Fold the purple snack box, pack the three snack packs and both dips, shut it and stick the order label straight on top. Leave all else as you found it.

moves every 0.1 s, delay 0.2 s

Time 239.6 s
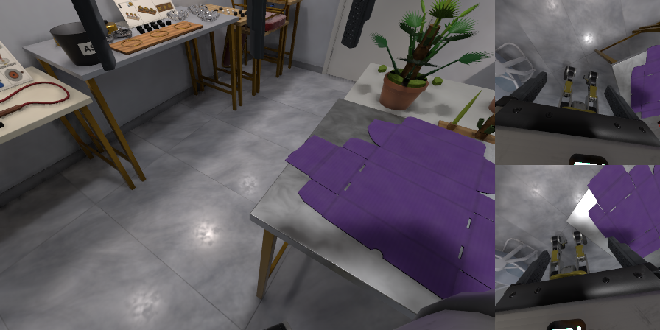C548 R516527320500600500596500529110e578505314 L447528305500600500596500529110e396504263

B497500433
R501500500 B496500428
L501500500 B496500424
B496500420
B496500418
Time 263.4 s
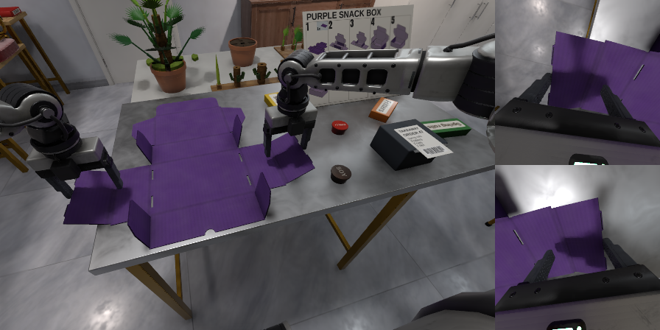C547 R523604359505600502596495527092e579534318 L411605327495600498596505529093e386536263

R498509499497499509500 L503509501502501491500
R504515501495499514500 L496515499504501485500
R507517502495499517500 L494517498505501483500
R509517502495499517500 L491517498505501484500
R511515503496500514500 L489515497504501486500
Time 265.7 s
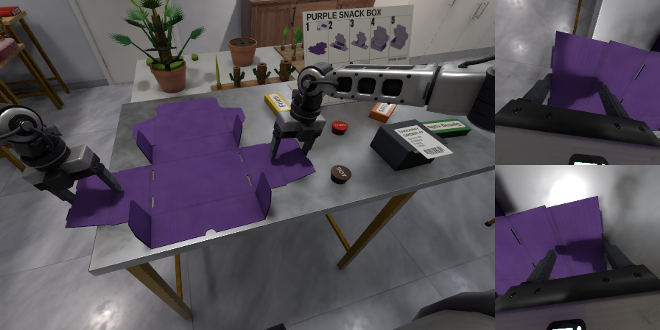C548 R526609359484599495595516527085e586538314 L410610326515599504595484528086e382541255

R485460496498500505500 L514460504501500495500e499484500
R479460494499500505489e496485502 L521460505501500495490e502484505
R473464492 L528464507e507486511
R468469491500500501490 L532469509501500499490e510488515
R465476490 L534477510e513489518
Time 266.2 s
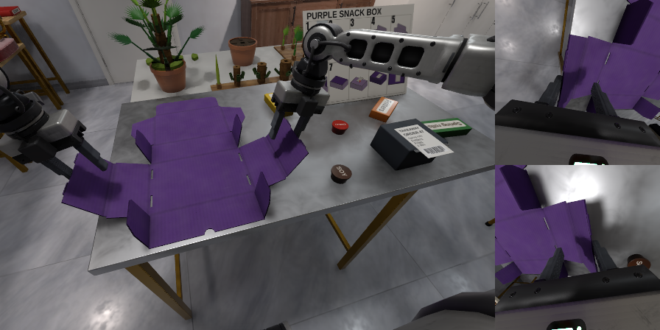C548 R519589357476597493593525527055e587532314 L416589328524597507593475527055e381533255

R470483491 L530483509e513491517
R496495499 L504495501
R522505507 L478505494
R523507507 L476507493
R510503503
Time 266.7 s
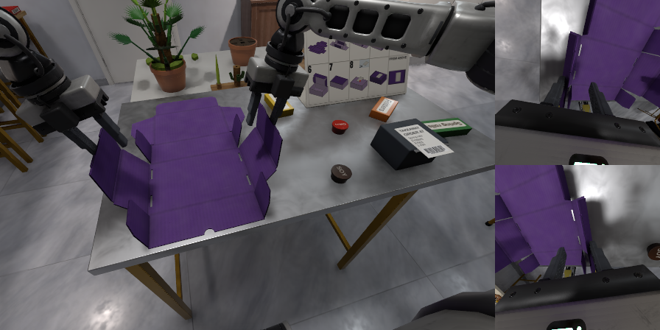C548 R507578354475597493593526527045e580527317 L429578331524597507593475527046e386528262

hold
R500500500
R501500500 L497500499
R511499503500500498500 L483501494500500503500
R520499506501500497505 L473501487502500507503
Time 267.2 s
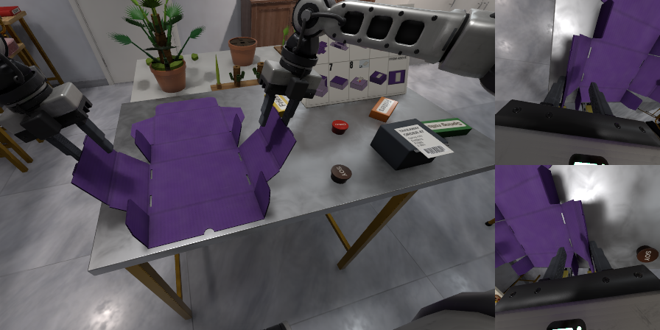C548 R513580355475597493593526527045e584528316 L423580330525597508593474527046e383529258

R519499505501502497500 L490503480508499511500
R513500501500505497500 L516505476515497513493
R503501495499509497500 L532506473520497514500
R493501490498513497505 L536505472521498514500
R486500487498515497500 L537505472521498513500
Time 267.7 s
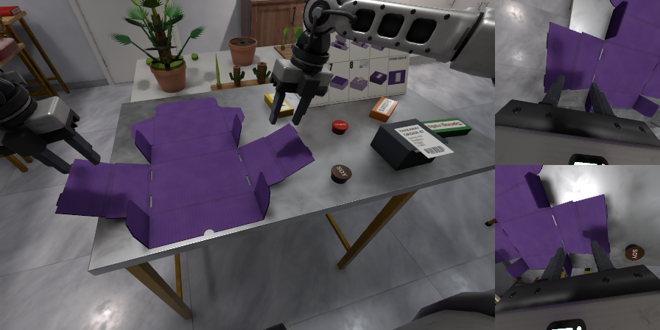C548 R520580357479598494595522524050e587528314 L420581322510598519595485526042e378528249

R484500486498516498504 L536506473521498513497
R485500486498516498500 L531510478520498511500
R486500486498516498503e493494503 L525515484518498509500e515513530
R485500486498516498500e492492503 L518522492516499506500
R485500486498515498504 L513527498514500504496
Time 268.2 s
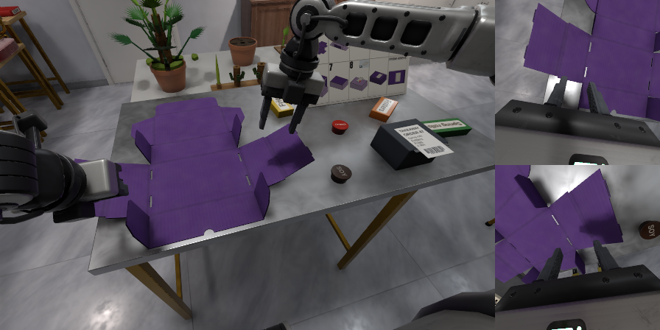C548 R514580351482598496598517497059e585527315 L438585308486583554596499527039e379530251

R487500489498513498500 L509525500512500503500
R490500491499510499500 L507520500509500503500e516508519
R492500492499509499500 L509518499508500502500e529475536
R491500491499510499504 L505513500507500501483e539457540
R489500489498512499500 L500506501503500501500e527467524
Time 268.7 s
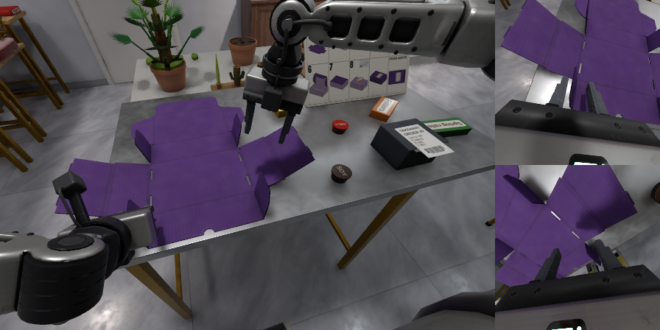C548 R507580345485599497595514473066e581524317 L445596306479567571596500528035e387540263

R486500487498514498504 L498502500500500501482
R484500486498515498500
R485501486498516498500 L499500502495500499500
R485502487498516499500 L497498506485500496500
R485502487499516499503 L496496510477500494500
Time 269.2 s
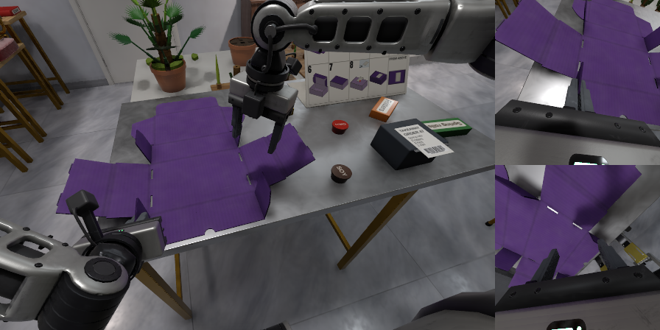C547 R501580338488599498586510450074e576522318 L446600306478561576596500527002e398528274

R485504488499516499500 L495496511473499493500
R485505488499516500500 L496497512472499492500
R485506488500515500500 L496498512472499492500
R485506489500515500500 L496499513473499492500
R485507490500516500500 L496500513473499492500
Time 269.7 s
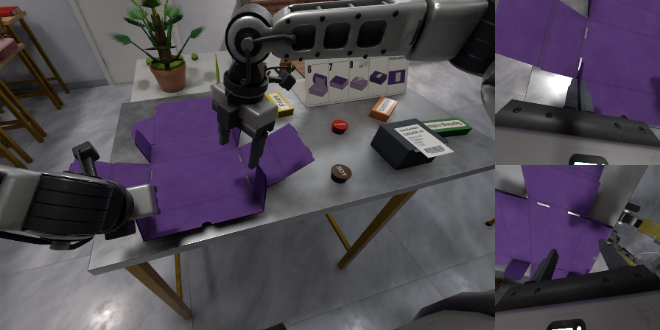C547 R493582331489599499568507427077e570521320 L444598311486587547596501527002e392514266

R485508490500516500495 L497501513473499493500
R485509490501516501500 L497503512472500493500
R485509490501516501500 L497504512472500492500
R486509490501516501500 L497506511472500492500
R487514492502513500473e483500502 L497507510474500493500
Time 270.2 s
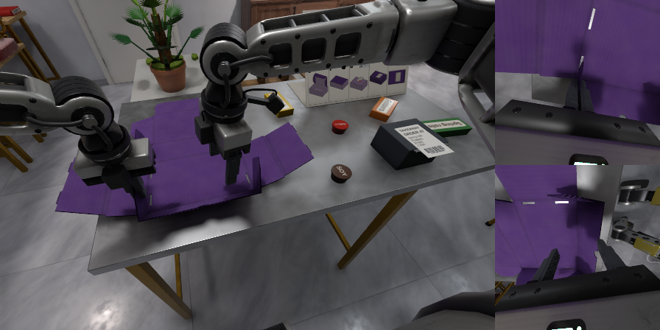C548 R485585325489599503544508411072e562521322 L442598318499600501596501528002e396516270

R490527497504507500500e483505502 L498508509476500494500
R493538502505503500471 L498508508478500494500
R496542504 L499506504485501496500
R497541505502500500484
R498530504 L500500499499500500500
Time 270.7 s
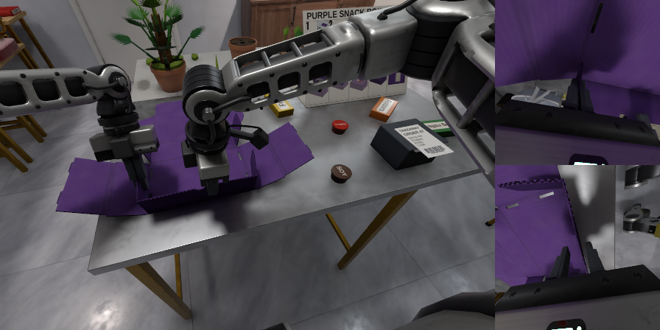C547 R479597323490599510526513404016e554524323 L441601324513589457596500528002e411530283

R501525502
R502524502
L501500500498500499533
hold
R502519501497502499500
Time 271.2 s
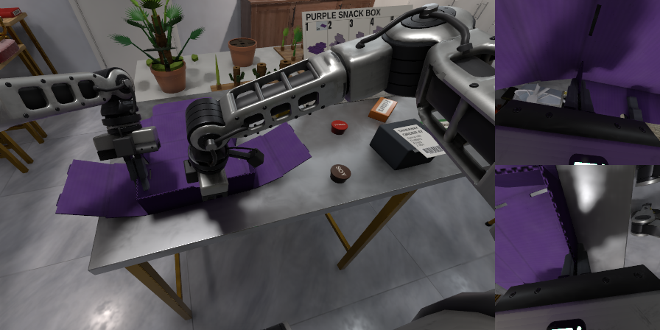C547 R477606325488598514528517406002e552529324 L440602325513587453596500528002e413533285

hold
L499500502
R503521501494502498500 L497486509507495504500
R502523501490502497500 L493469519517490509507
R503526501489502496500 L490467524519483511500
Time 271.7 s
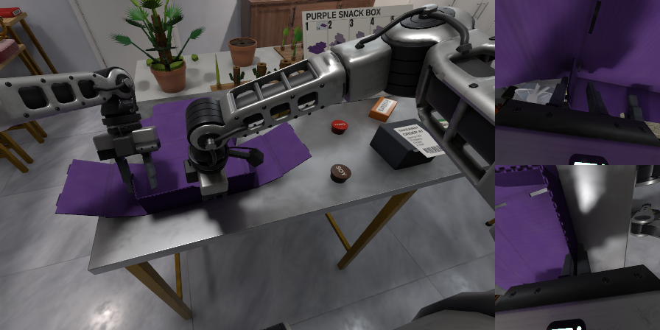C547 R477606325488598514528517406003e552529324 L441601324514587452596500528035e413533285

R503527500489501496500 L491478524516478509512
R503525499491501497500 L491489524512473506500e493483493
L491496525509470504511e497489495
L491499525508469504500
L491500525508469504511
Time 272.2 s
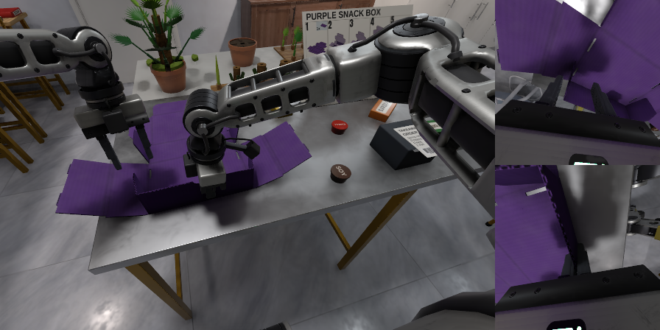C547 R477607326492600501529503404002e550532324 L437588335509598482581503558054e406519279

R504523498497502498500 L490500525508469504500
L490500524508469504511
L490500524509469504500
L490499524509469503508
L489501524508470501500
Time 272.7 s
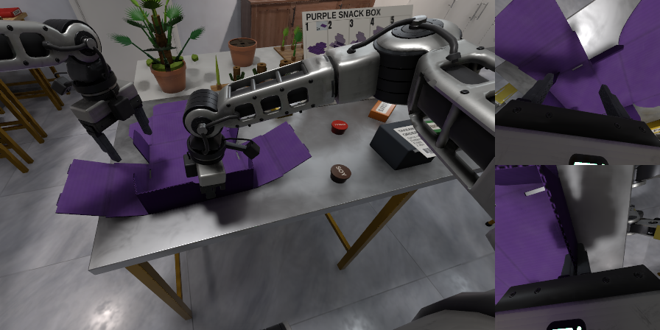C547 R477607326492600500529503404003e550532324 L432587347506600502537496593087e407517279

R504523498 L489505525507471498500
L491511525505474491500
L492516524504478485500
L494514518503486487500
L497508508502495494504
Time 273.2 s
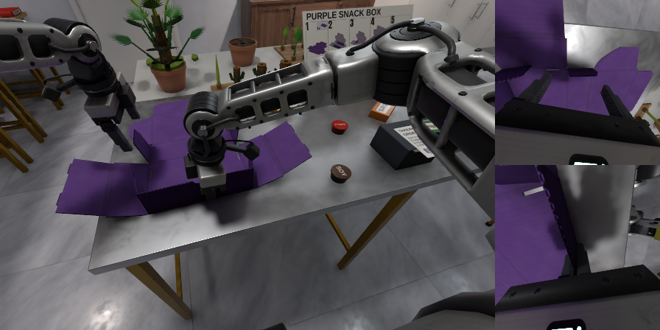C547 R477609326492600500529503404002e550533324 L427588359503598518484483597095e409519281

hold
L499502501500500500497
hold
hold
hold
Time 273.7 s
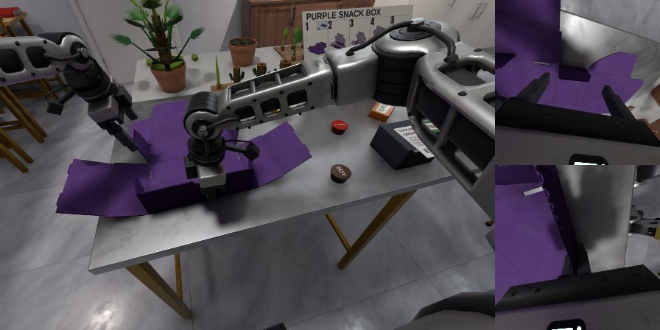C547 R477609326492600500529503404003e550533324 L425592363512597522470483594099e408524281

hold
hold
L500502503
L500503503
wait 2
L500505502
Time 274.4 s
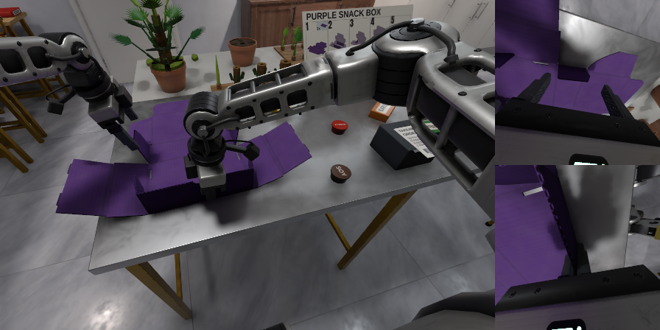C547 R477609326492600500529503404003e550533324 L425592363512597522470483594096e409524282

R504518498 L501523503500499499500
R504517498 L503540503500499497500e505521505
R504516498 L504540499498499497500
L505527495497500498500
L503509493496500498500
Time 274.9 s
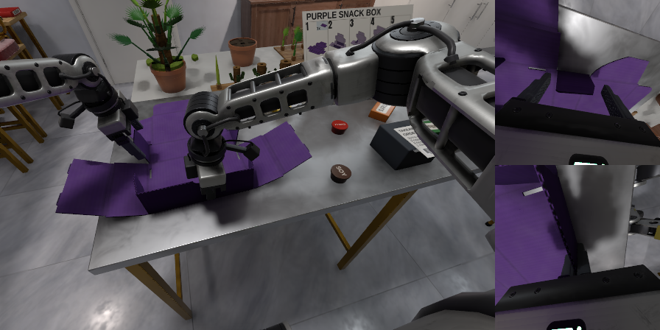C547 R477608326492600500529503404003e550533324 L426603363514597522468484593096e410529283

L500494495496501498495
L498485496494501500500
L500483495492501502495
L502482493491501503500
L502483490491501504495
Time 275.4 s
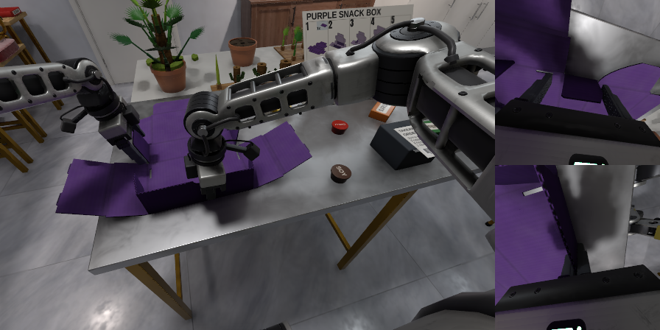C547 R477608325492600500529502404003e550533324 L427602360516598514469492595086e411531283

L503484487493501506500
L505486483496501507500
L506488479497500506500
L507491475497500505500
L509496473497500504500
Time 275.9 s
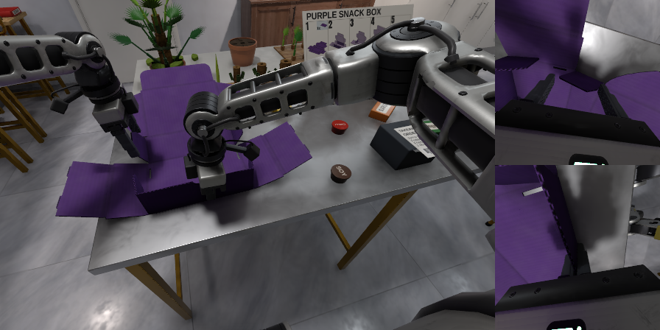C547 R477608325492600500529503404003e550532324 L429593354506600503470499595082e413523284

L509502471497500504500e491481490
L508506472497500502500
L507509474497500500492
L506511478e489500493
L505512482497500500483e490505495
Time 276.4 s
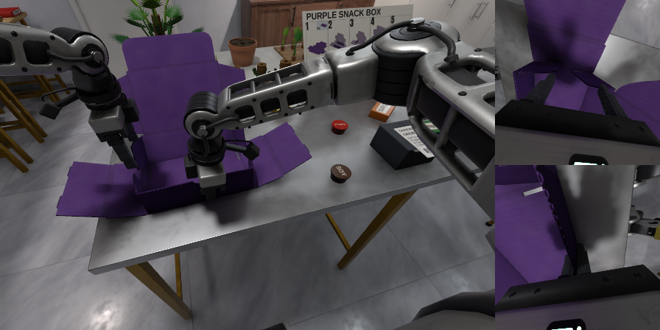C547 R477608326492600500529503404003e550533324 L433590341500600502470498595082e407512278

L504512488e493507498
L503510493
L503510497
R504515498498501498514 L502510499
R503514499497501499512
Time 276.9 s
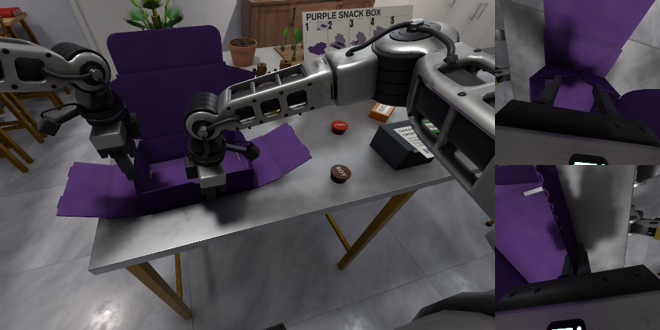C547 R477609326492600500529503404003e550533324 L435593334499600501470499595060e403512275

R501509502497500501519 L500509500
R498499505498499502500
R498495505499499502500
R500475503
R502455503500499501500
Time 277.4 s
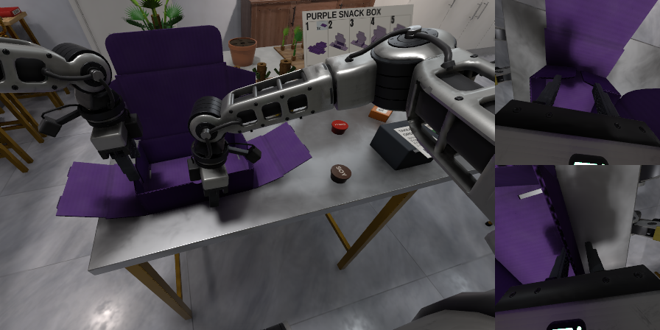C547 R478611326491600498529500404030e551534324 L436593334499600501470499595060e403512275

R505448504500497500500
R510454506500493500494
R521468514501483501500
R531482522502472502488
R537489526503466503500
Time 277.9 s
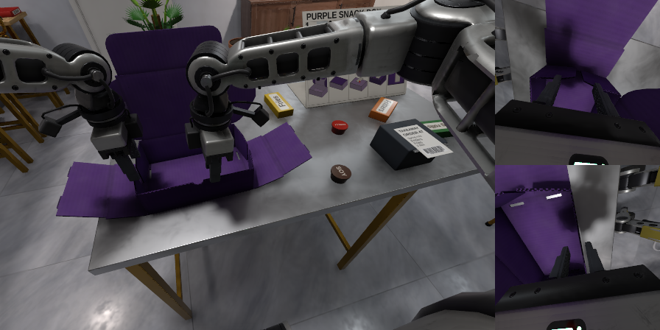C547 R481589328489599497537501407030e556525323 L436593333500600501470499595060e403512275

R538491527504465503485e534499492
R540494526504466502500
R542498527504467502500
R545503527504468503500
R548506527504468503500
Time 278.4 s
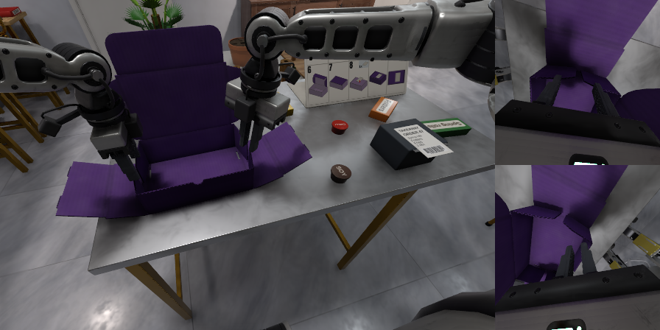C547 R499583340487599497580509440015e574524320 L436593333500600501470499595060e403512275

R548507527504469502500
R548508526504469502500
R548508526504469503500
R546509525504471503500e516505490
R535518520504477503500e510505493
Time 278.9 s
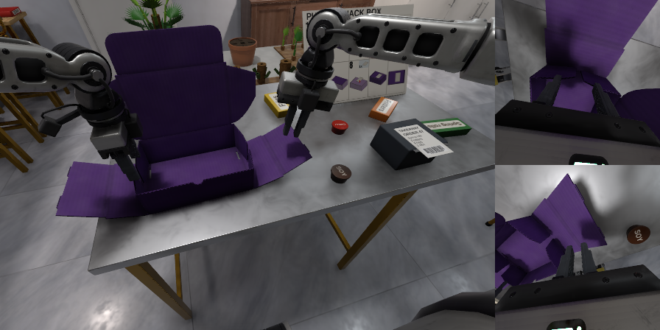C547 R526586355483598495599517499015e590529313 L436593333500600501470499595060e403512275

R522529514502485504500
R510538509500492505500
R503540505499497505500
R499528502
R499511501
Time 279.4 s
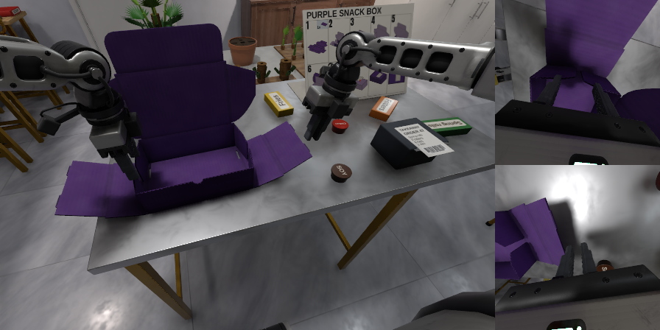C547 R540599363477597493592524529015e595533310 L436592333499600501470499595060e403512275

hold
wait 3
R499501502
hold
hold
hold
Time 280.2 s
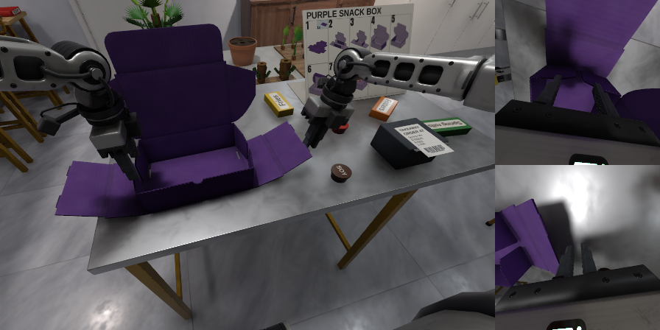C547 R540603363475597492592526529015e594536310 L436592333500600501470499595060e403512275

R490503497499500501500
R481503495499500502510
R482491496
R488476498500501500521
R488468498
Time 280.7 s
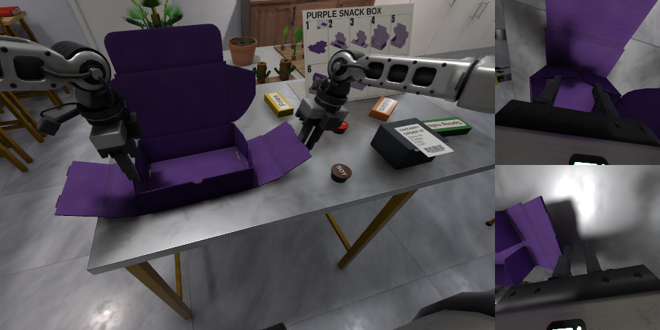C547 R536604362474596492592527529024e593537311 L436592333500600501470499595060e403512275

R487466498500500498517
R483467498501500497500
R479470497502500496500
R473474493501500495500e485483508
R467479491501500495500
